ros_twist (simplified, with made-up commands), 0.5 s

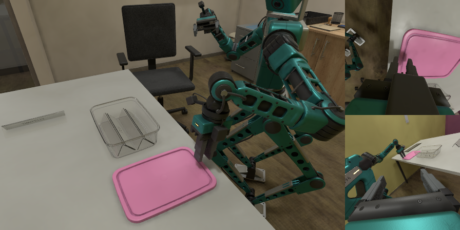R 363 -55 220, -18 97 -15, 97 16 -18, 94. L 230 599 43, 12 12 -98, 70 70 17, 25. Camera 161 1083 498, 26 -79 -55, -95 -31 -1

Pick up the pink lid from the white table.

right_twist: {linear: {x: 0.000, y: 0.000, z: 0.000}, angular: {x: 0.00, y: 0.00, z: 0.00}}
right_gripper: {position: 0.094}
left_twist: {linear: {x: 0.002, y: -0.003, z: -0.054}, angular: {x: 0.00, y: 0.00, z: 0.00}}
left_gripper: {position: 0.025}
